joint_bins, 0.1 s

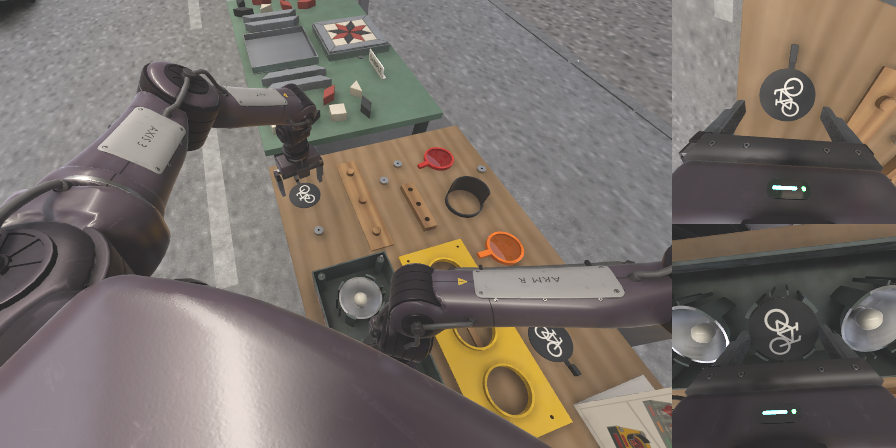R joints 79 8 -119 115 -66 -23 -120, 244 -11 87, 0 0 -100, 71 71 0, 99. L joints 79 36 -121 48 -55 17 -15, 571 393 57, 0 0 -100, 82 -57 0, 110. Torso joints 847. Base. Camera 118 35 744, 47 25 -85, 47 -88 0

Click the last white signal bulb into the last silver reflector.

127 128 127 127 129 127 126 215 128 128 128 128 128 128 128 254 128 128 128 128
